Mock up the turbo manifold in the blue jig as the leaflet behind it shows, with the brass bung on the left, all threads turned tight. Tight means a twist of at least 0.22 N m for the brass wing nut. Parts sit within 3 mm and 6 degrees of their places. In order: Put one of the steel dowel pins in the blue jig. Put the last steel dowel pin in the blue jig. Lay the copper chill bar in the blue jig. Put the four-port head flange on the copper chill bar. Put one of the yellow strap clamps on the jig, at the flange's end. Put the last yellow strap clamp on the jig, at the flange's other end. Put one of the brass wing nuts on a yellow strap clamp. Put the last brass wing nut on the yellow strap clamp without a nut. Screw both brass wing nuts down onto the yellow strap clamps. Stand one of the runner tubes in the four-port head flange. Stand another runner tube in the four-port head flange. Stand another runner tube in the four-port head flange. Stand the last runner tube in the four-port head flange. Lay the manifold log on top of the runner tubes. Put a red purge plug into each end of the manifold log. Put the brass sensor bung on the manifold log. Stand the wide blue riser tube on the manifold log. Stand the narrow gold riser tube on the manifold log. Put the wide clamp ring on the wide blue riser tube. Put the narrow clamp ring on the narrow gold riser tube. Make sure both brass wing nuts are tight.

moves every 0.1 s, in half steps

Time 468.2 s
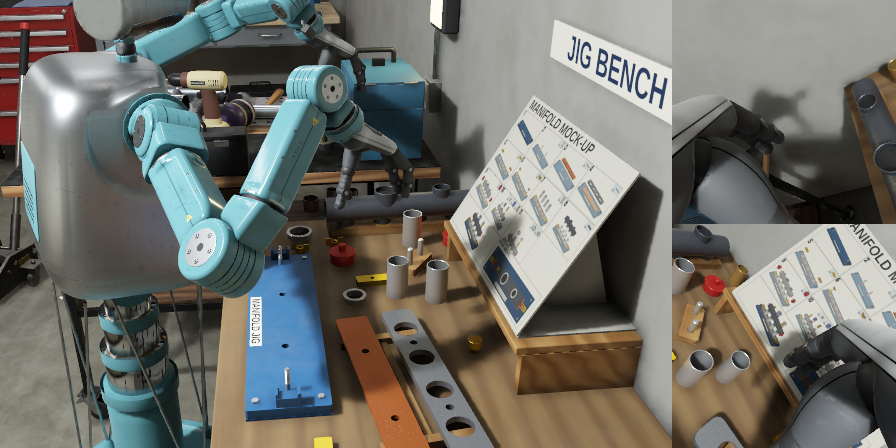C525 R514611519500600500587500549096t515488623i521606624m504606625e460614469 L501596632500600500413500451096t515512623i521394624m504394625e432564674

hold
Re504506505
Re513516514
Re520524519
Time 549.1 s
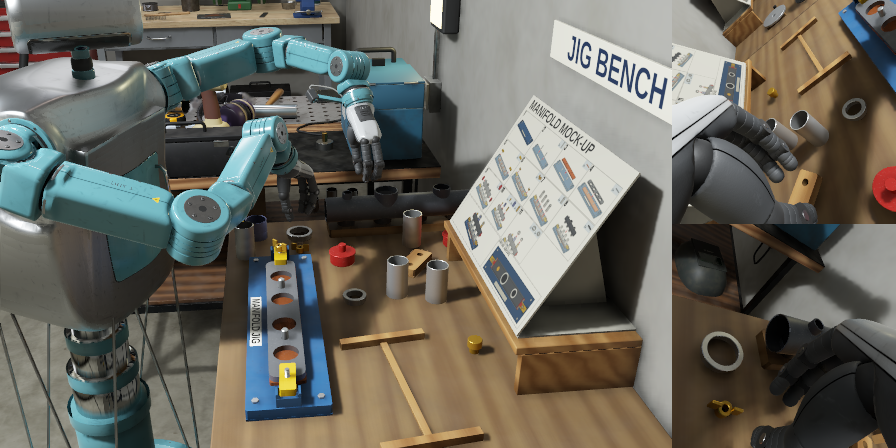C525 R479651590501600499554501584030t515525624i521569625m505570625e446616500 L513629592501600499460501592031t515476624i521430625m504430625e457581667

R499572551502480501500e505478530 L500500500500500500500
R502572523503484499500e501490512
R502546505e500498500 L499500497
R500518500502498501500e501502498
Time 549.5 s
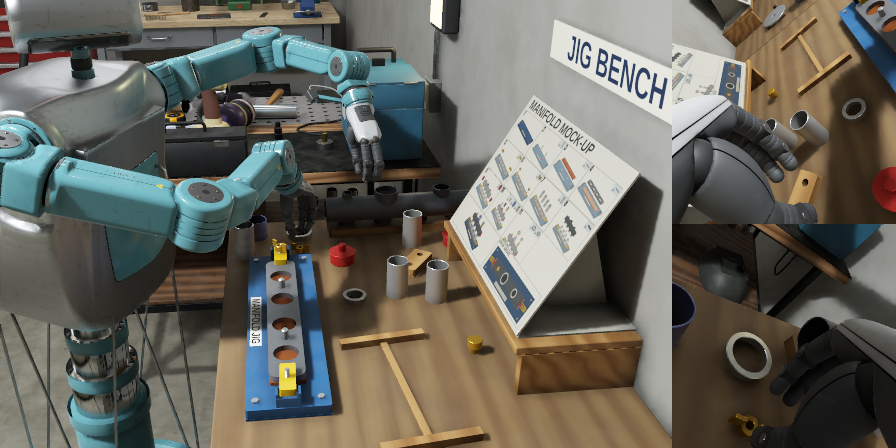C525 R479662595501600500546500589030t515525624i521569625m505570625e446613505 L513629591501600499461501592031t515476624i521430625m504430625e457581667

hold
hold
hold
R500522500
R502544501500498500500
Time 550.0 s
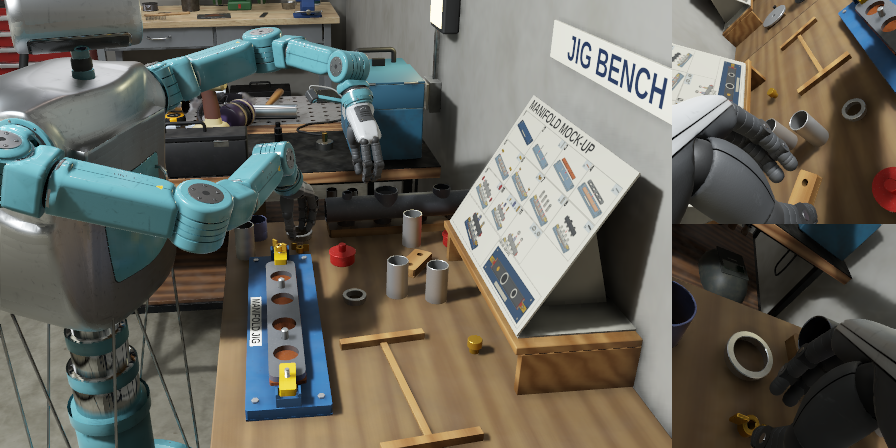C525 R479664595500600500546500589030t515525624i521569625m505570625e446614504 L513629591501600499461501592031t515476624i521430625m504430625e457581667

R502552501
R499542502
R497526501
R500510500
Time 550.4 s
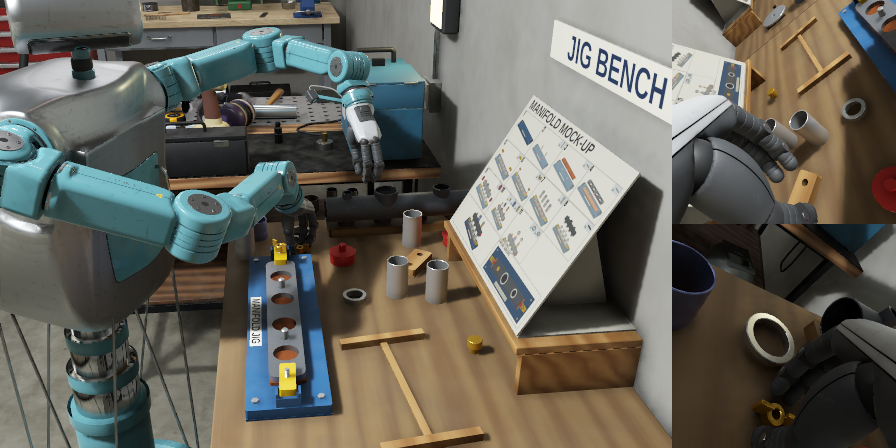C525 R479673595500600500545500589030t515525624i521569625m505570625e444619506 L513629591501600499461501592031t515476624i521430625m504430625e457581667

hold
Rt500502500i500498500m500497500
Rt500504500i500496500m500495500
Ri500495500m500495500
Rt500504500i500495500m500495500
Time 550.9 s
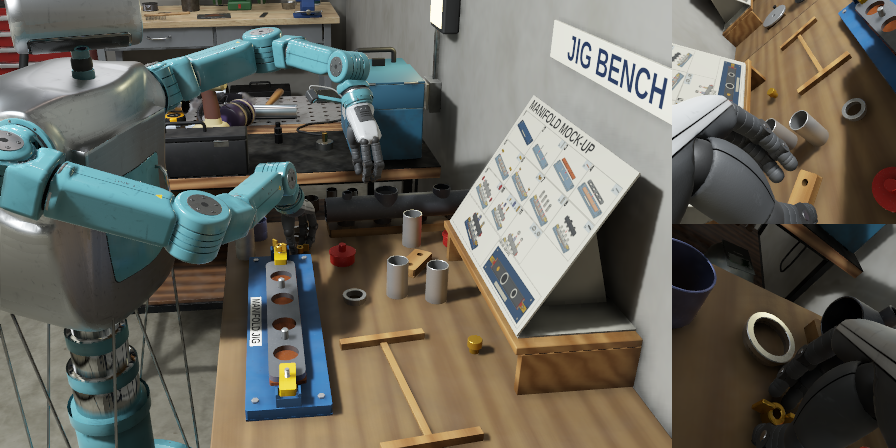C525 R479673595500600500545500589024t516527624i521566625m505565625e444619506 L513629591501600499461501592031t515476624i521430625m504430625e457581667

Rt500504500i500495500m500495500
Rt500504500i500495500m500495500
Rt499504500i500495500m500495500
Rt499504500i500494500m500495500
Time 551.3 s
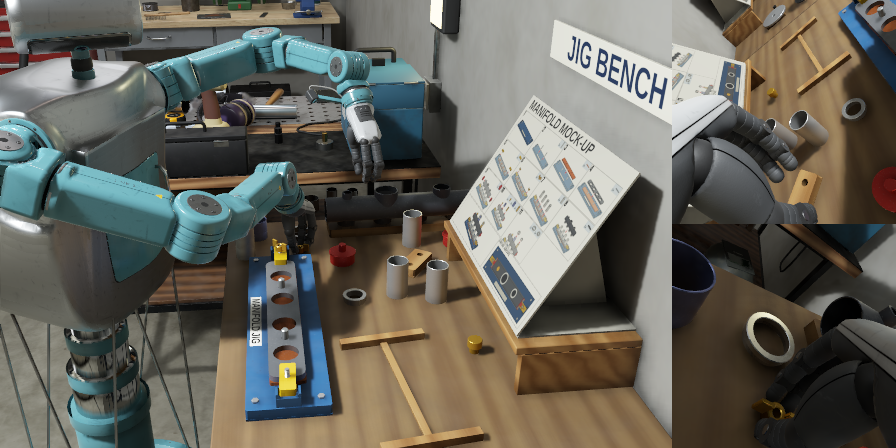C525 R479673595500600500545500589014t516531624i521561626m505560626e444619506 L513629591501600499461501592031t515476624i521430625m504430625e457581667

Rt500499500i500494500m500499500
Ri500493500
R500502500t500506499i500497499m500497499
Rt501513497i499495497m500495498
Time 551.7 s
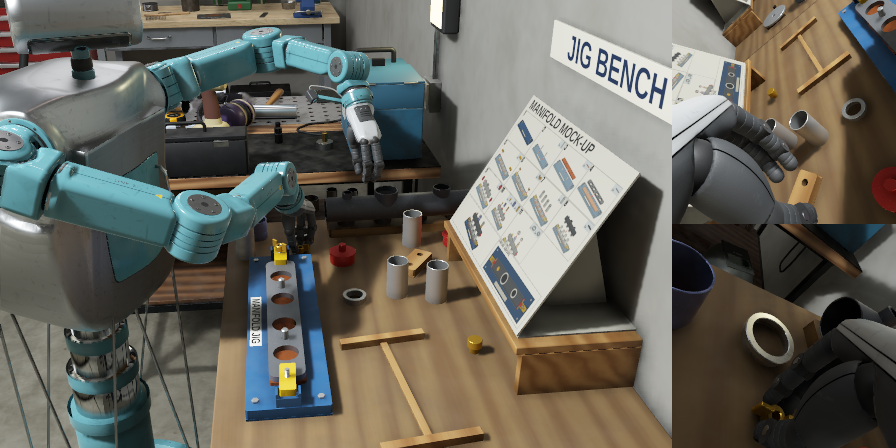C525 R479673595500600500546500589012t515530625i521556626m505558626e444619506 L513629591501600499461501592031t515476624i521430625m504430625e457581667

Rt501519495i499492496m500494498
Rt501512496i499495498m500495498
Rt501513496i500494498
Rt500514495i500493497m500494497
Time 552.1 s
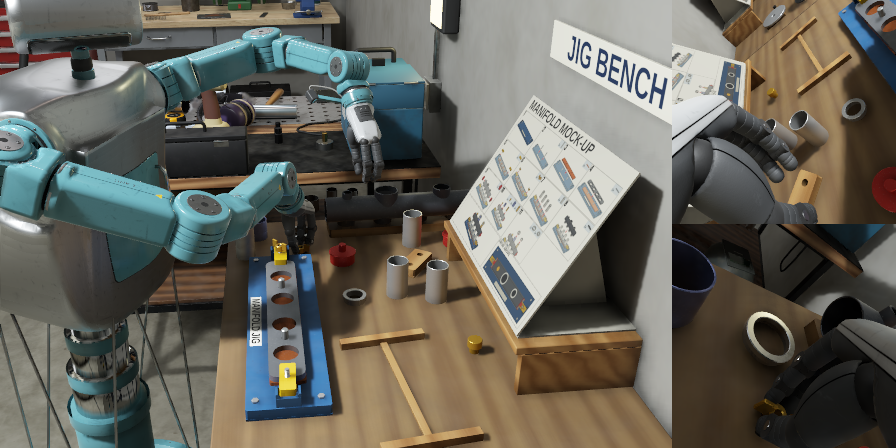C525 R479673595500600500545500589009t516533624i521556625m504558626e444619506 L513629591501600499461501592031t515476624i521430625m504430625e457581667

Rt500510497i500495498m500495498
hold
Rt499510497
hold
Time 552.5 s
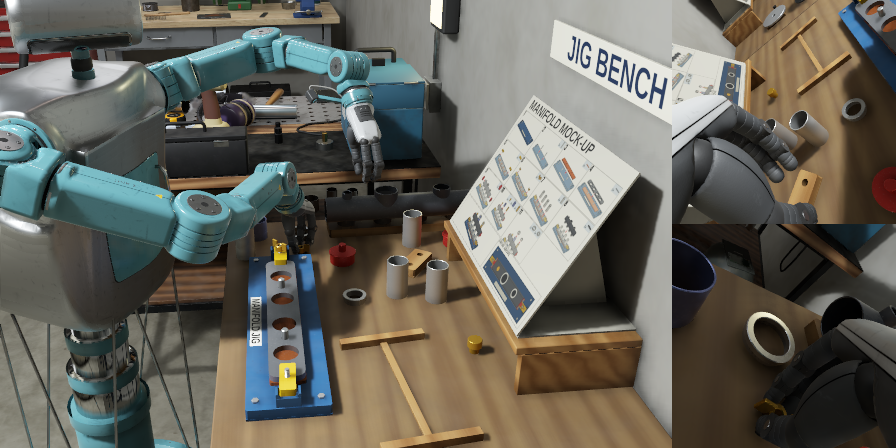C525 R479673595500600500545500589009t516533624i522556625m504558626e444619506 L513629591501600499461501592031t515476624i521430625m504430625e457581667

R501484498500502500500
R500452496500506500500
R500426487500510500500
R500420473500514500500e516458468
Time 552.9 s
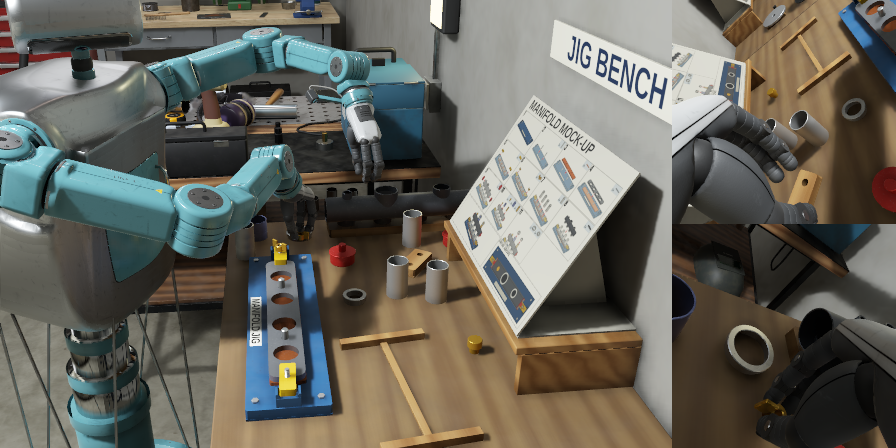C525 R479662593500600500550500587009t516534624i522556625m504558626e446615503 L513629591501600499461501592031t515476624i521430625m504430625e457581667

R502428456500516500500e515460454
R502440438500516500500e511460438
R501458418500518500500t500512496i499495498m501493496e504470421
R502478403499518502500t500513496i499494498e493484411
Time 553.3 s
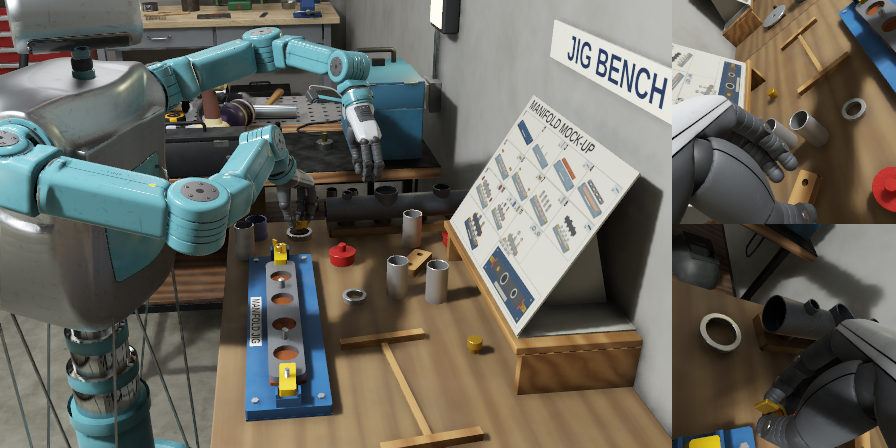C525 R479651579501600500561499579008t516534624i521556625m504558625e448607491 L513629591501600499461501592031t515476624i521430625m504430625e457581667

R502490395499520502500t500515495i499493497m501492496e485496407
R503496394499520502500e477498408
R503498394500520500500e472500409
R503498394500520500500e467498411
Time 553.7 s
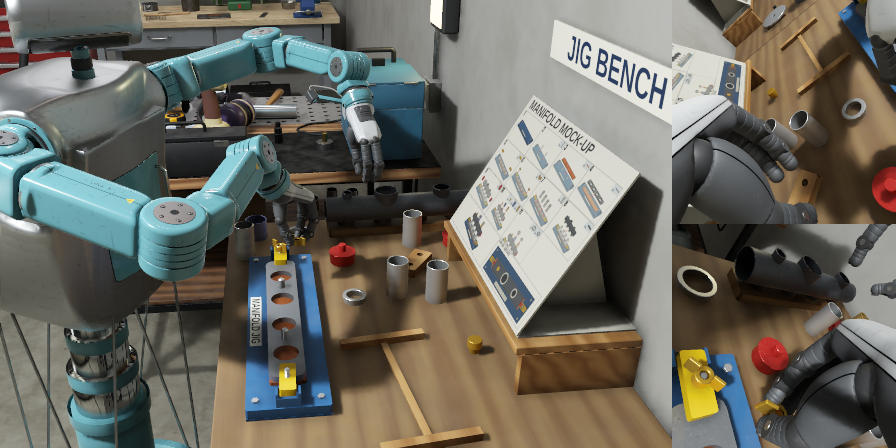C525 R480650556501600500572499570008t516534624i521555624m504558625e444607471 L513629591501600499461501592031t515476624i521430625m504430625e457581667

R503498394499520502500t500512496i500495498m500493497
R503498394499518502500t499510497i500497499
R503498394499518502500
R503498394500520500500
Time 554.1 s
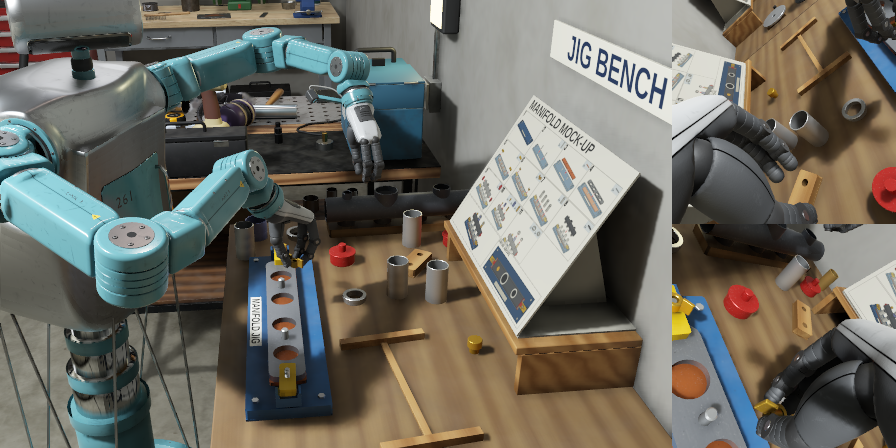C525 R480649533500600500581500559009t515534624i522556625m504558625e434607453 L513629591501600499461501592031t515476624i521430625m504430625e457581667

R503498394498520499500
R503498394497520501500e441486436
R503498394499520502500e440482442
R503498394500520500500
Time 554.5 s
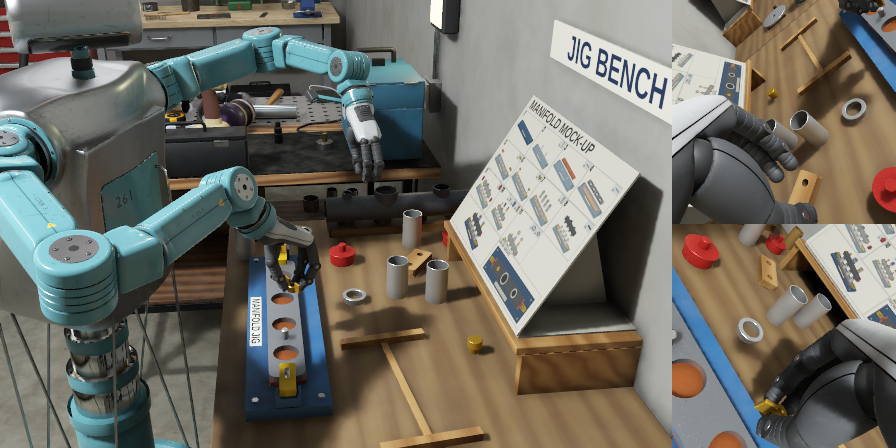C525 R481649511500600500589500546009t515534624i522556625m504558625e421604439 L513629591501600499461501592031t515476624i521430625m504430625e457581667

R501498393500520500500
R503498394499520502500
R503498394499520502500
R503498394498520499500
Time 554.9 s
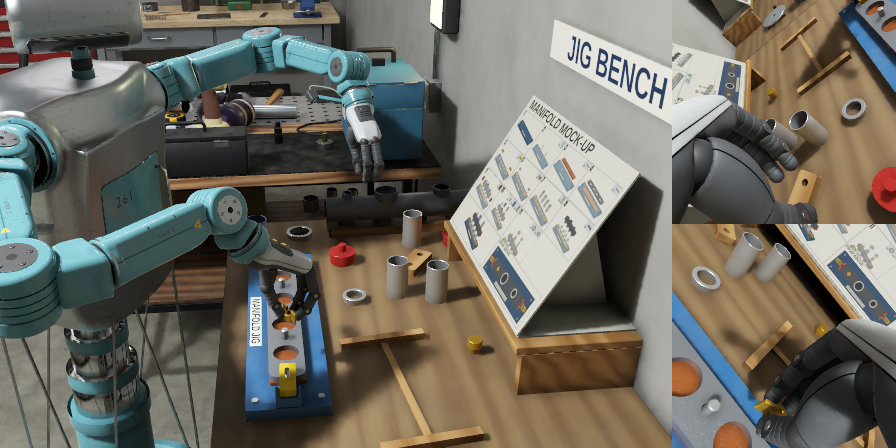C525 R481649488500600500595500533009t515534624i522556625m504558625e407602430 L513629591501600499461501592031t515476624i521430625m504430625e457581667

R502504398498520499500
R502516403500520500500
R501530427500516500500e464496486
R501540462500510500500
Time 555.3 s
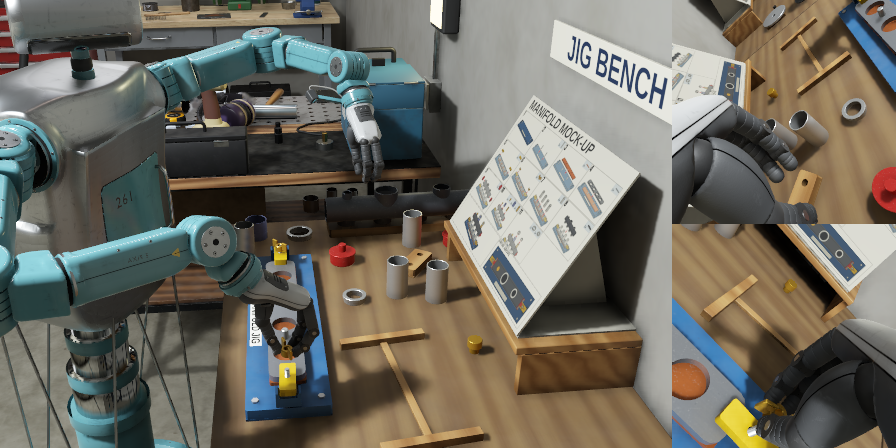C525 R481653470500600500598500520009t515534624i522556625m504558625e397601426 L513629591501600499461501592031t515476624i521430625m504430625e457581667

R501534489
R501518498
hold
hold
R498502504
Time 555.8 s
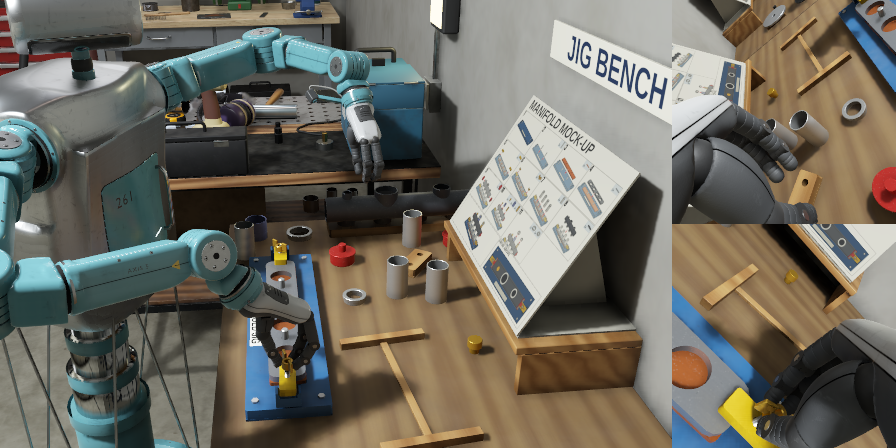C525 R481656470500600500598500519009t515534624i522556625m504558625e396602425 L513629591501600499461501592031t515476624i521430625m504430625e457582667

R497504505
hold
hold
R500502500
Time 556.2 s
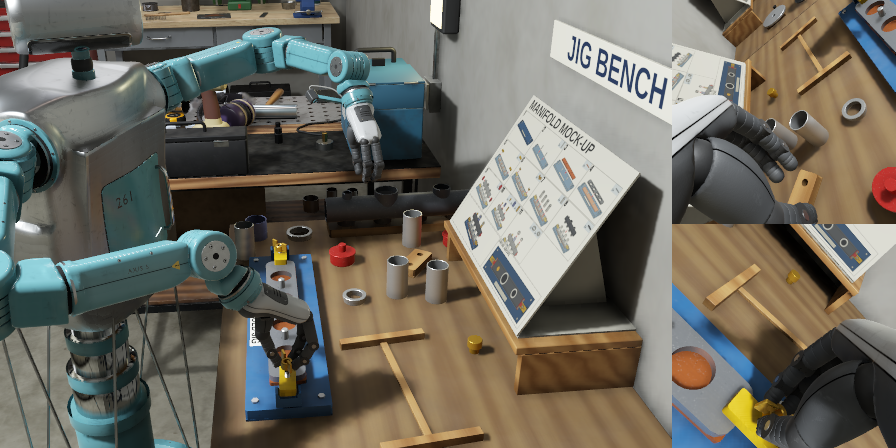C525 R481657470500600500598500520009t515534624i522556625m504558625e396603426 L513629591501600499461501592031t515476624i521430625m504430625e457582667

R500506500
R500508500
R500508500
R500508500
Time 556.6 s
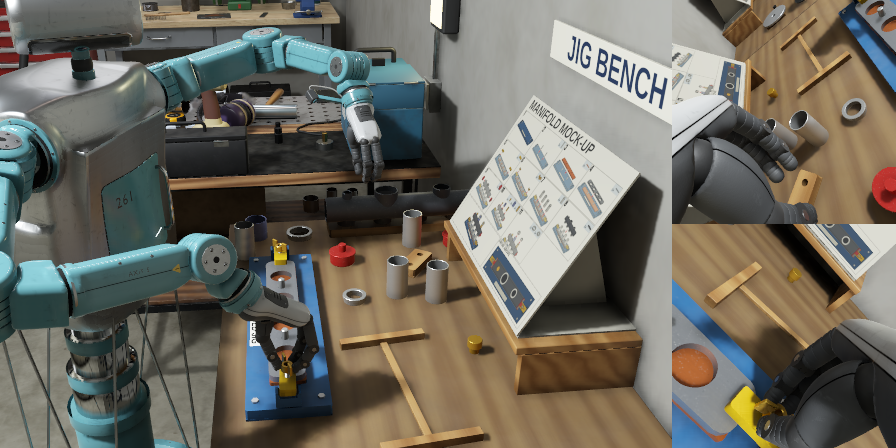C525 R481658470500600500598500520009t515534624i522556625m504558625e397603426 L513629591501600499461501592031t515476624i521430625m504430625e457582667

R500508500
R500506500
R499506502499502502500
R499504502499516502500
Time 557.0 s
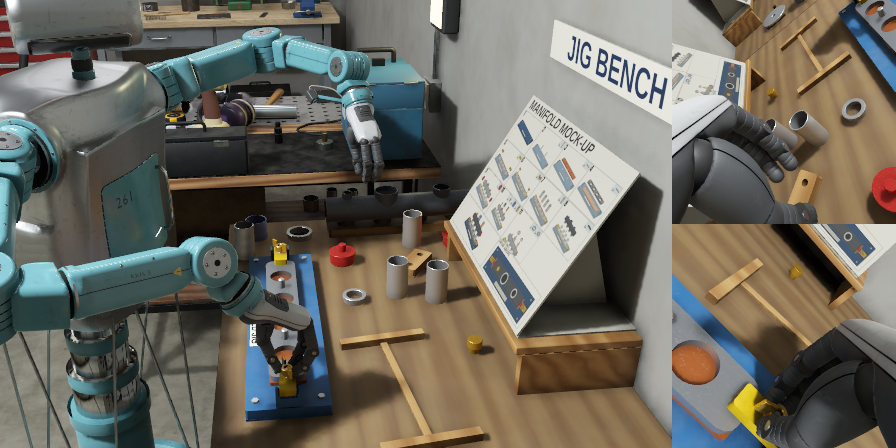C525 R481660470499600500598501518009t515534624i521556625m504558625e397604426 L513629591501600499461501592031t515476624i521430625m504430625e457582667

R502502501500530500500t499511496m501492496
R502502501500536500500t500512496i499496499m501491496
R502500501500538500500t501514496i499495499
R502500501500540500500t502515495
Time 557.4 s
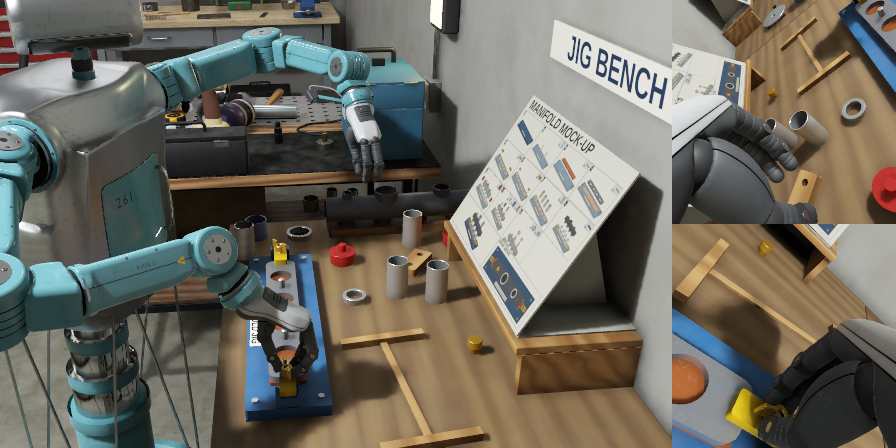C525 R482660470499600500600500491009t514533624i521555625m505559625e399606427 L513629591501600499461501592031t515476624i521430625m504430625e457582667

R500502500500540500500
R500502500500538500500m500490496
R500502500500534500500
R500502500500522500500
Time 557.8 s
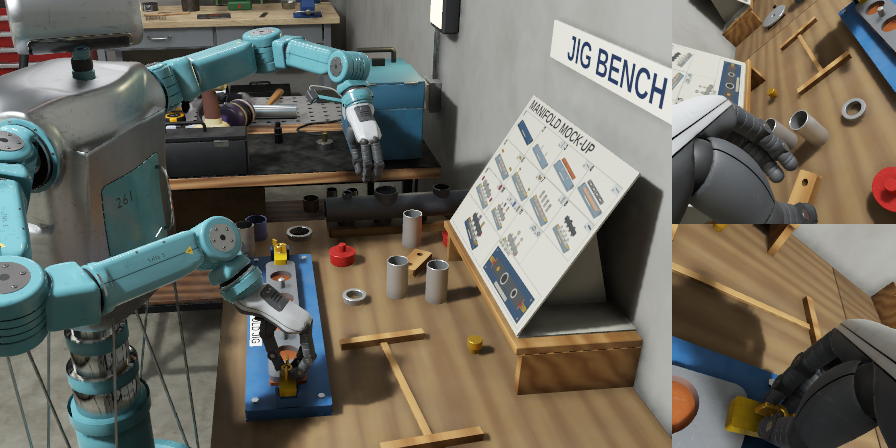C525 R482660470500600500594500466008t514534624i521555625m504559626e403608429 L513629591501600499461501592031t515476624i521430625m504430625e457582667

hold
R500500500
hold
hold
Rt501508498i500498499m500495498 L480508483t500506500i500494500m501494500
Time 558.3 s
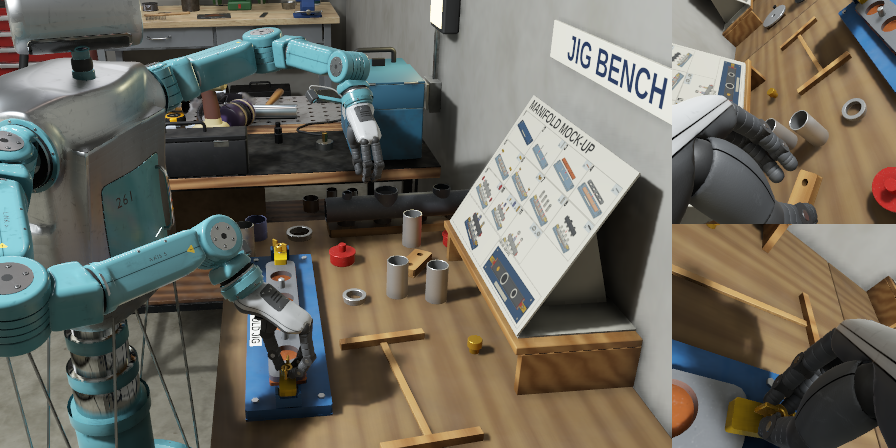C525 R482660470500600500594500465008t514534624i521555625m504559626e404608429 L513629591501600499460501592032t515476624i521430625m504430625e457582667

R500502500t500501500i500500501m500499500 L456516464t500512500i500488500m501488500
Rt500499500i500501500m500501500 L436524449500502500500t500516500i500484500m500484500
Rt500499500i500502500m500502500 L426528442t500514500i500486500m500486500
Rt500498499i500502499m500502499 L422530438500502500500m500492500e510492489
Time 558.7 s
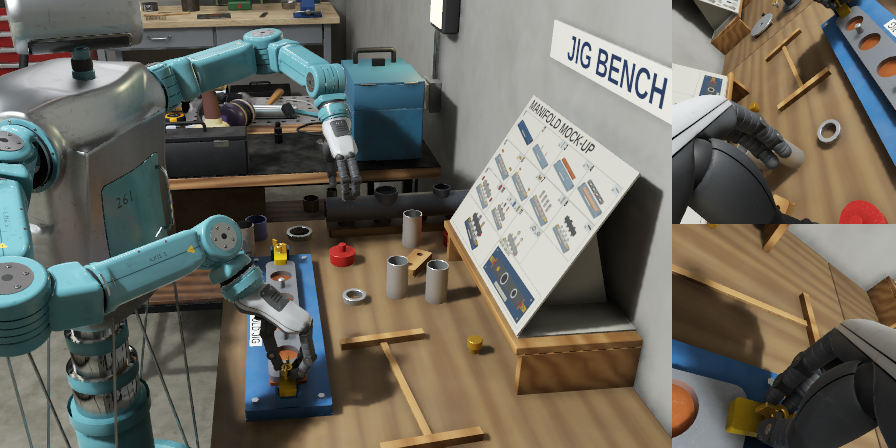C525 R482660470500600500594500465012t514532624i521557625m504561626e404608430 L499635580501600500461501592065t515493624i521412625m504412625e458582667

Rt500498500i500503500m500503500 L420530437
Rt501492500i500513500m500508500 L420528437499502502500
Ri500511500 L420532437501502503500
Rt501496500 L423534436
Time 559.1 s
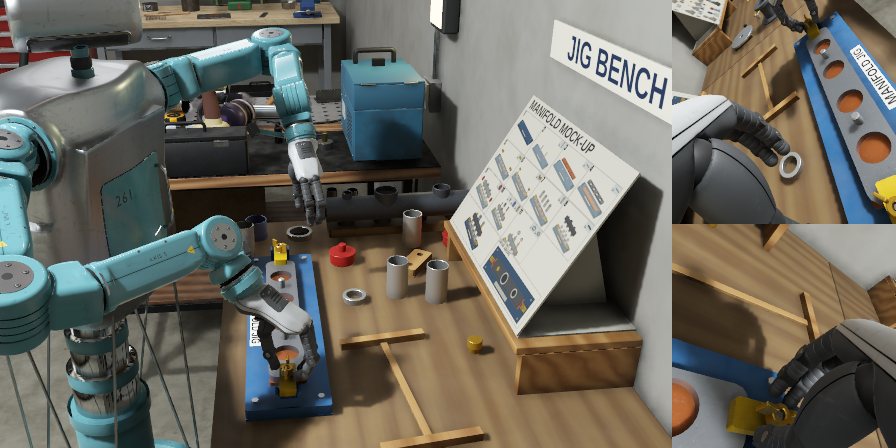C525 R482660470500600500594500465028t514525624i521568625m504568626e404608430 L482641567501600500463500593070t515495624i521411625m504411625e463581661

R500494500 L427540440500502500500
R500474500 L441558452
R501454498t501497500i500503500m500502499 L458574468499502502500e529540461
R511448488500504500500t501492500i500508500m500508499e507476495 L477570484e515540474
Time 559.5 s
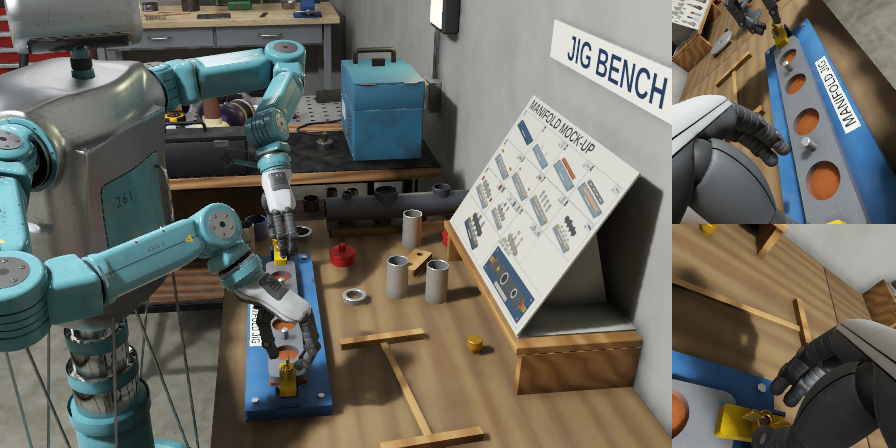C525 R482654470500600500593500464032t515524624i521570625m504570625e404606429 L471654558500600501464500593070t515495624i521411625m504411625e470587652

R519460476500506500500t500486500i500513500m500513500 L492556494e508534488
R520498474500508500500t500483500i500516500m501516500 L500532500
R514538480500506500500t500487500i500513500m501513500
R510550489
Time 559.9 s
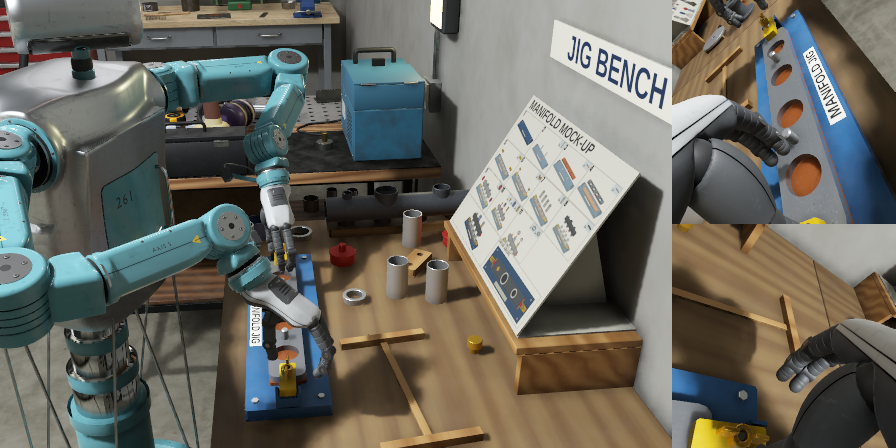C525 R486655465500600500592500460066t515506624i521588625m504588625e405605429 L471660557500600500464500593070t515495624i521411625m504411625e471592650

R504542497m500503500
R500524500
hold
hold
hold
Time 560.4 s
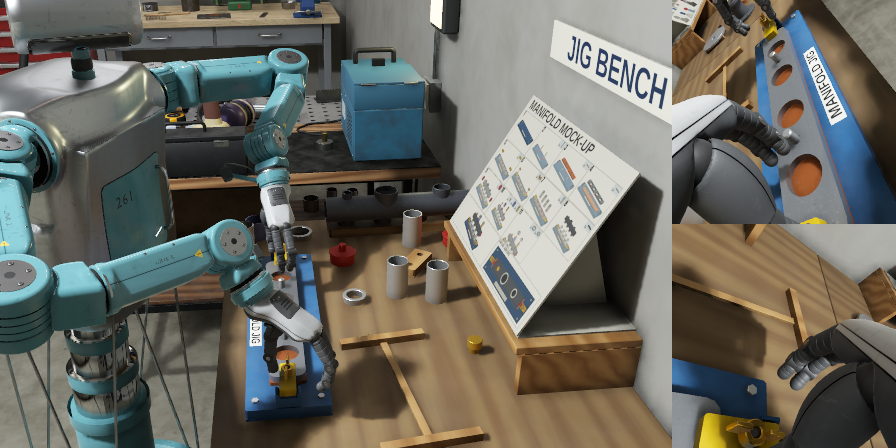C525 R486660465500600500592500460070t515505624i521589625m504589625e405608430 L471660557500600500464500593070t515495624i521411625m504411625e471591650

R512500517 L493500519
R525500531 L490500537
R538498526 L504500545
R545498509 L523502539
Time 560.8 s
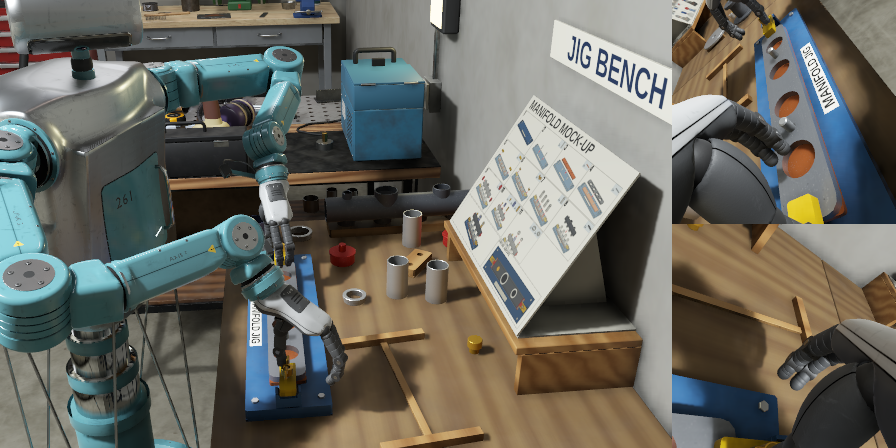C525 R490660469500600500592500460071t514503624i521589625m504589625e410609433 L470659563500600500464500593069t516494624i521411625m504411625e467591656

R542500483 L539502520
R530502464e504490500 L547502499t498502500
R506502454t501504501 L541500476t497502500
R483500453t499504501 L524500458t496500500
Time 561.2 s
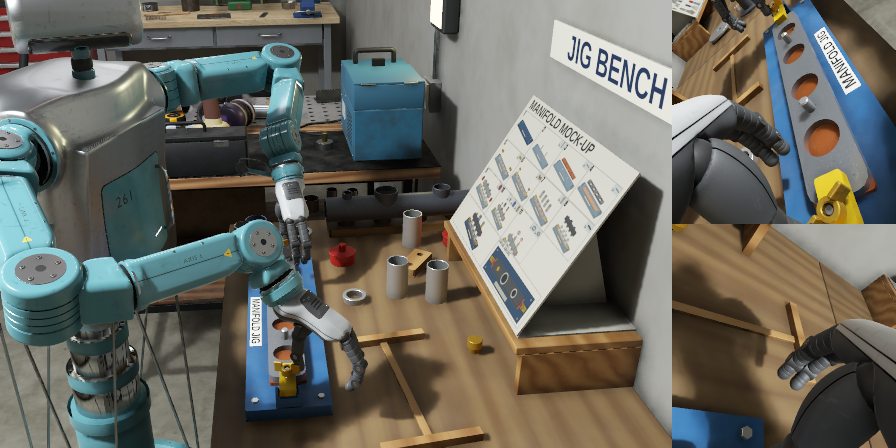C525 R496660464500600500592500460072t517502624i521589625m504589625e412608433 L478660564500600500464500593073t517498624i521411625m504411625e467590656

R464502468t498504501 L499500453
R452502489t496502500 L477500457t498496500e523504460
R454502515500500500500t495500499 L460500477t500495500e512504477
R465502534t495497499 L450500497t502495500
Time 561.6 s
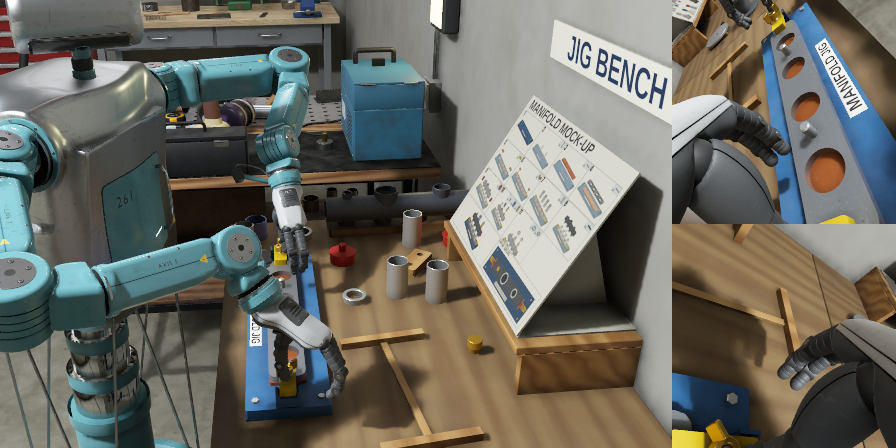C525 R489659461500600500591500460064t516510625i521589625m504589625e405607430 L475660556500600500464500593071t510497624i521411625m504411625e472590649

R488502546t497494499 L455500522t505496500
R511502548t500493500 L470502541t506499501
R534500535t502494500 L495504549t506502501
R546500515t504496500 L519504546t504505500
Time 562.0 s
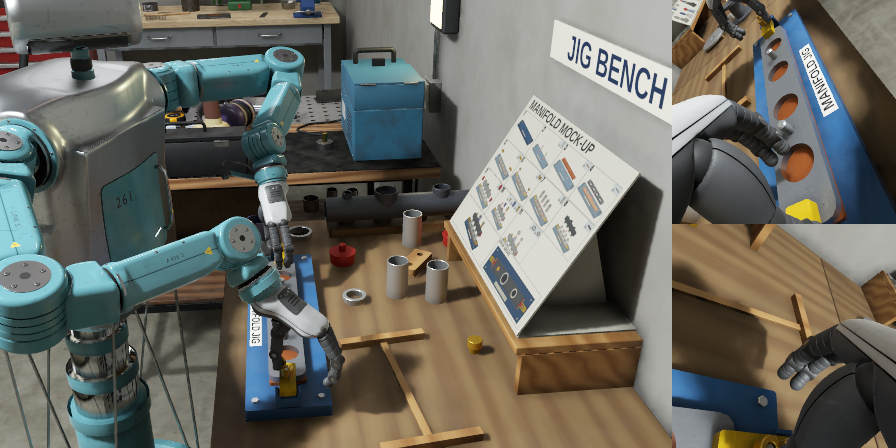C525 R489660469500600500592500460072t510503624i521589625m504589625e409609432 L470660563500600500464500593065t516490625i521411625m504411625e468591655

R546498490t506499500 L540502527t501506500
R536498469t506503501 L548500507t498506500
R514500455t504505501e489488490 L541500481t496504500
R490502453t501506501 L529500461t495502499
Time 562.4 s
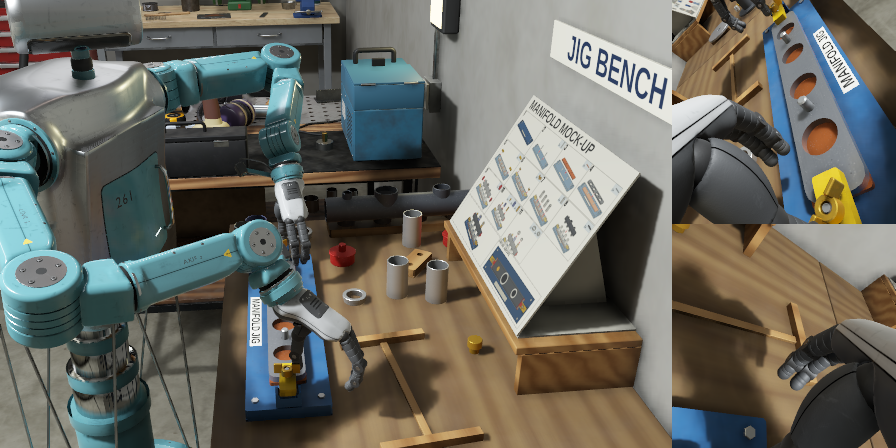C525 R496660465500600500592500460075t519500624i521589625m504589625e412608434 L478660565500600500464500593073t519499625i521411625m504411625e467590657

R467502463t498506500 L504500453t495499499e528500454
R453502483t496505500 L482500455t496496500e524504458
R453502510t494501500 L463498472t498495500e513510475
R461504532t494497500 L450500492t501494501e503510495
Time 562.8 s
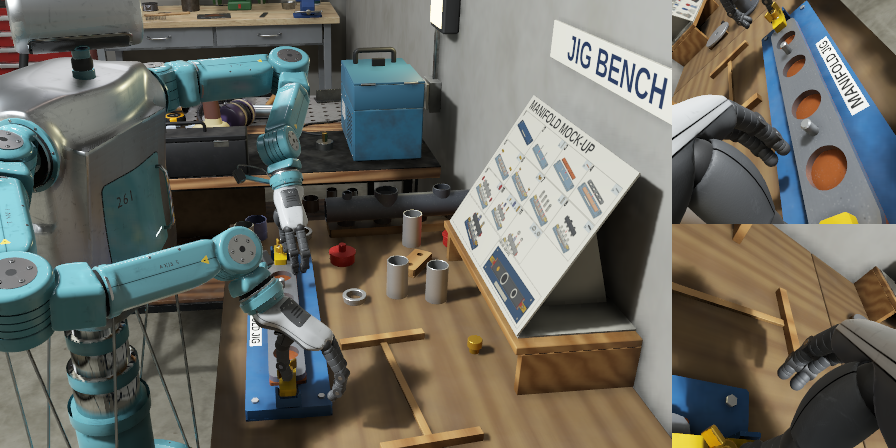C525 R489660461500600500591500459064t517510625i521589625m504589625e405607430 L476660557500600501464500593072t510498624i521411625m504411625e472591649

R484504546t496495499 L452500518t504496501
R504502549t499494499 L465502538t506498501
R527500539t502494500 L489504548t506503500
R545498521 L514504548t505505500
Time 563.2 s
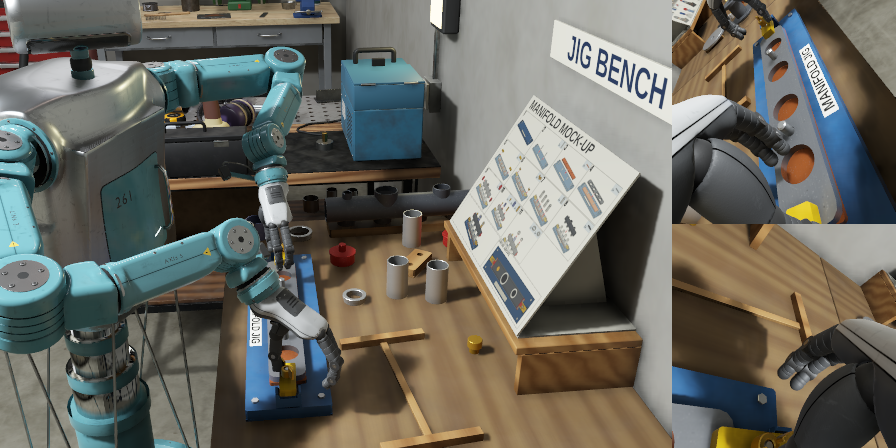C525 R489660468500600500592500460071t510503624i521589625m504589625e409609432 L470660562500600500464500593064t515490625i521411625m504411625e468591655

R547498495t505499501 L536502532t502506500
R539500473t506503501 L546500512t499506500
R517500457t505505501 L543500486
R495500453t502507500 L532500464t495503499
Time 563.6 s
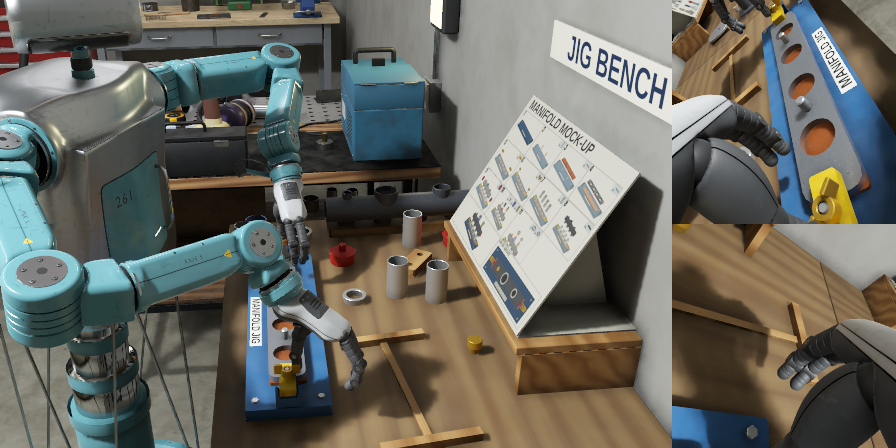C525 R496660465500600500592500460075t518499624i521589625m504589625e412609434 L477660565500600500464500593073t520498625i521411625m504411625e467590657

R470502462t499507500 L509500455
R455504479t496506500 L487500455t495497500e524500461
R452504502t494503500 L467500468t497495500
R458504526t494498500 L451500486t501494500
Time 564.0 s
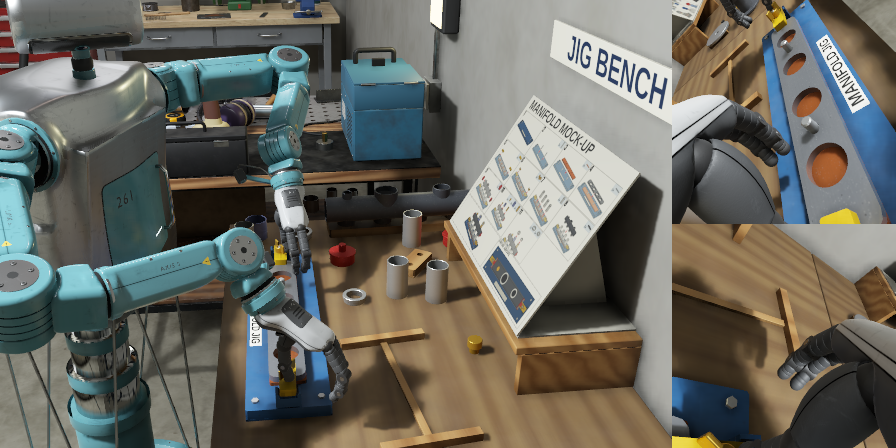C525 R489660460500600500591500459064t518510625i521589625m504589625e405608430 L477660557500600500464500593074t510499623i521411625m504411625e472590649

R477502545t495495500e509500505 L451500513t505495501
R500502549t498494500 L460502534t507497501
R526500542t501494500 L483504547t507502501
R543500526t504495500 L506504550t505505500
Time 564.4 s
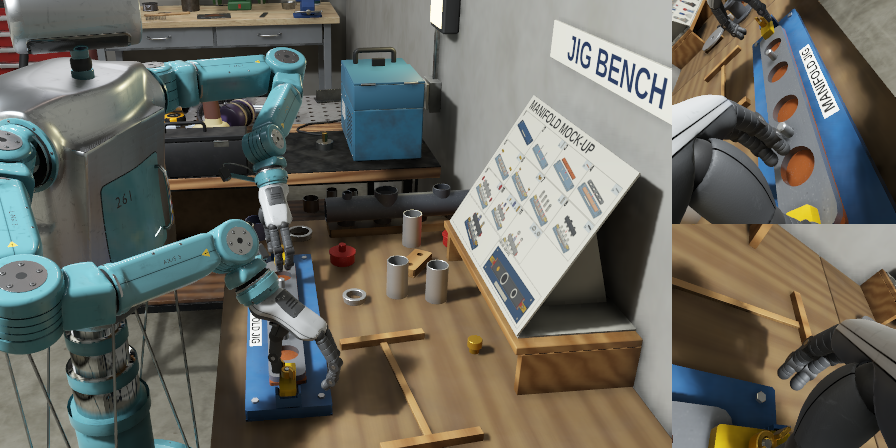C525 R488661468500600500592500460070t510504624i521589625m504589625e409609432 L470660561500600500464500593065t515490625i521411625m504411625e469592654

R547498501t505498500 L531502536t503506500
R541498476t506502500 L546500516t500506500
R524500458t505505500 L545500491t497505500
R501502453t502506500 L536500469t495503500
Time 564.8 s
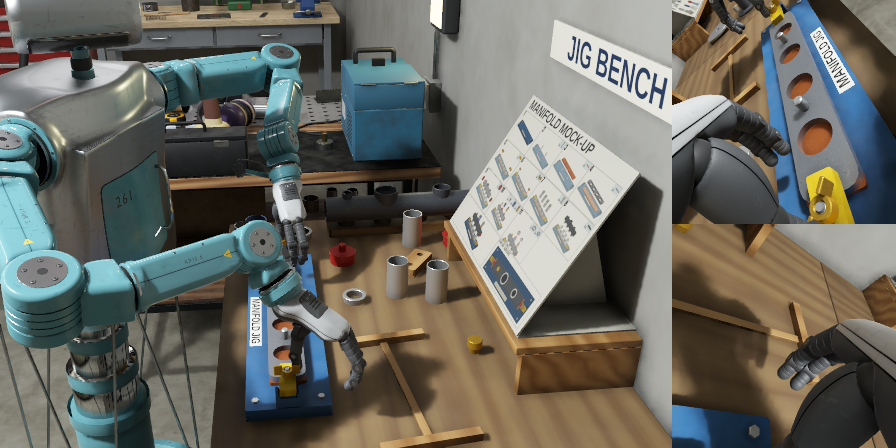C525 R496660465500600500592500460074t518500624i521589625m504589625e412609434 L477661565500600500464500593072t520498625i521411625m504411625e467590657

R475502460t499505500 L514500455t494500500e528496458
R457502474t497504501 L492500453t495497500e526500457
R452504498t495503501 L470500467t497494500e516508472
R458504521t494499500 L456500484t500493500e505512489
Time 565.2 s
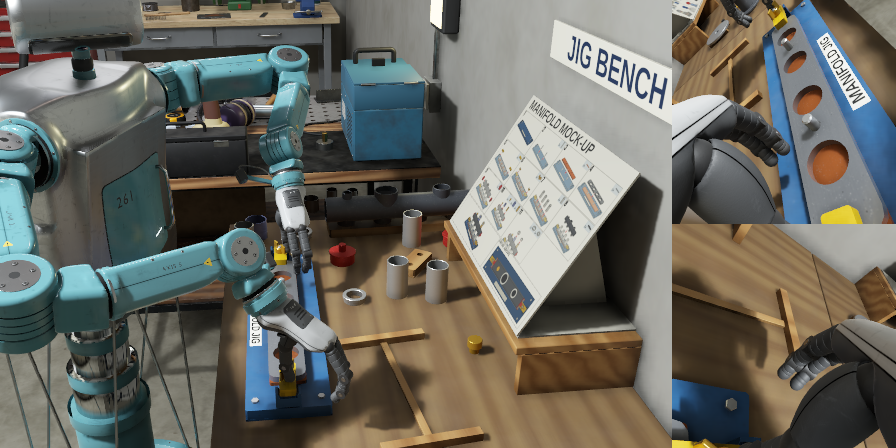C525 R490660460501600500591500459065t518509625i521589625m504589625e405608430 L477661557500600501464500593074t510500624i521411625m504411625e472590649

R478504538t495496500 L455500509t504494500e495508511
R496502543t498494499 L462502526t507497500
R504502531t501493500 L478504525t507501501
Rt505494500 L490504515t507507501
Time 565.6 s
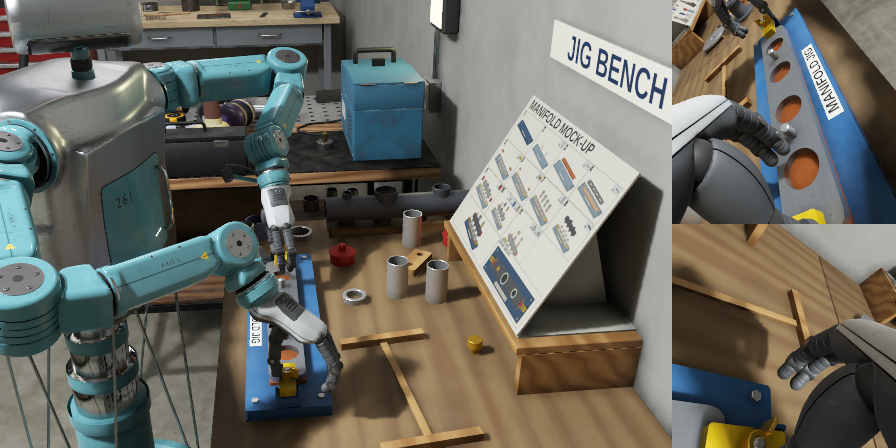C525 R488661466500600500592500460070t509505624i521589625m504589625e407609431 L471661559500600500464500593062t514488624i521411625m504411625e470591652

R501500507t507497500 Lt504508500
Rt508499500 Lt503508500
Rt507500500 Lt501509500
Rt507501501 Lt500508500
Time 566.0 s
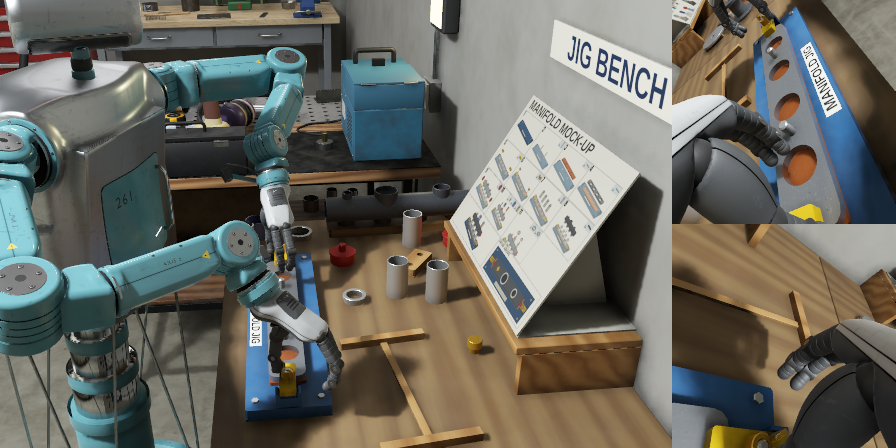C525 R488661467500600500592500460072t513502624i521589625m504589625e407609431 L470661560500600500464500593068t518493625i521411625m504411625e470591652

Lt499507499
Rt506502501 Lt498506499
Lt497505499
Rt504503500
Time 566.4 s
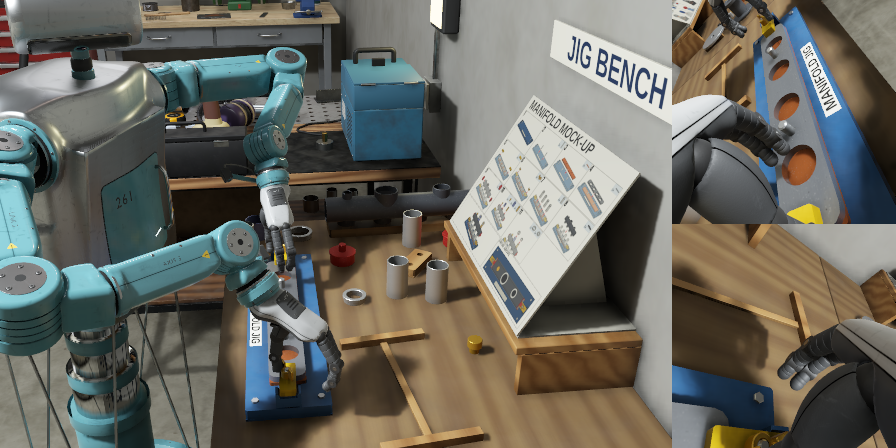C525 R488661467500600500592500460072t516502625i521589625m504589625e407609431 L470661560500600500464500593071t518497624i521411625m504411625e470592652

R502500505t504503500 L497500505t497504499
R504500509 L497500510
R509498513t504503500 L496498516t497504499
R512496515 L499498520t497504500
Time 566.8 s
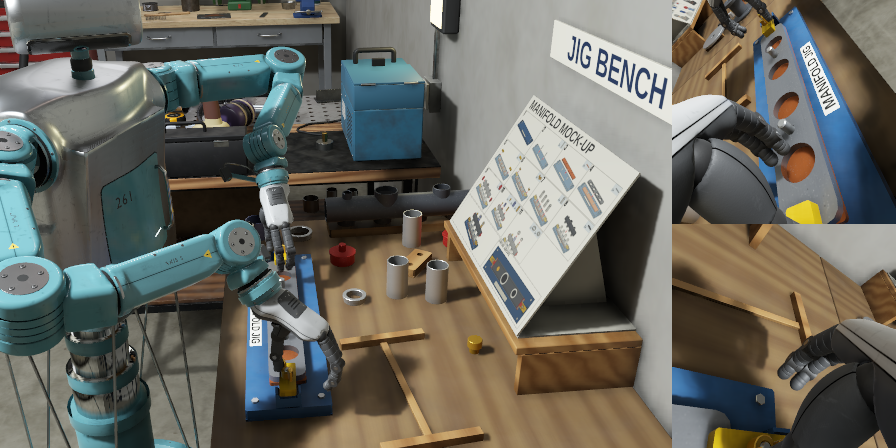C525 R489661467500600500592500460072t515503624i521589625m504589625e408609432 L470661561500600500464500593070t516496624i521411625m504411625e469591654

R518498514t504504500 L503500521
R520498510e520496510 L506502523t496504500
R522498509t504506501e520494510 L509502522
R525498504 L514502521t495505499
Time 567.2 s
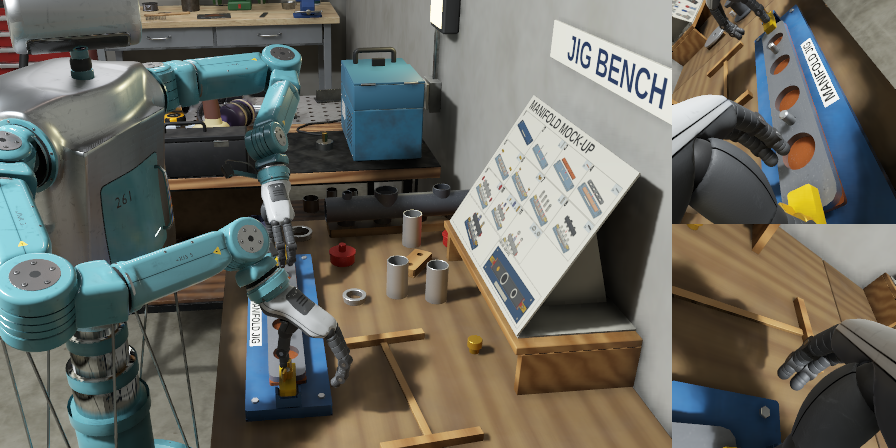C525 R491661469500600500592500460074t514500624i521589625m504589625e411609433 L470660564500600500464500593068t518494625i521411625m504411625e467591657

R525498499t505509501 L520502519t493506499
R526498493t506512501 L526502515t491508498
R526498489t506515501 L529502513t489509498
R527498482t506517501 L532504507t486509498
